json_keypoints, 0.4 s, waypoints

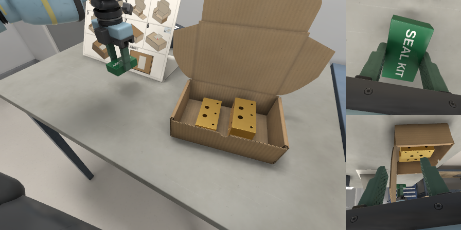R 626 -253 195, -9 62 -78, -97 -22 -7, 50. L 614 338 97, -1 1 -100, -29 -96 0, 48. Base. Head 19 47. Camera 213 26 372, 65 22 -73, 32 -95 0
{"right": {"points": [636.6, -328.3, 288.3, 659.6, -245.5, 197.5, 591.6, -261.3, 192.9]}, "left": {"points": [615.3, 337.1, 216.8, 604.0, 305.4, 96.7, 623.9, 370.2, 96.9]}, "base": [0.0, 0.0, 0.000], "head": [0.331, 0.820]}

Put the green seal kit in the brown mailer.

{"right": {"points": [659.3, -308.4, 273.2, 684.0, -216.1, 192.6, 614.4, -217.8, 199.7]}, "left": {"points": [615.3, 337.3, 216.5, 605.5, 310.2, 96.4, 622.6, 365.7, 96.5]}, "base": [0.0, 0.1, 0.000], "head": [0.329, 0.820]}
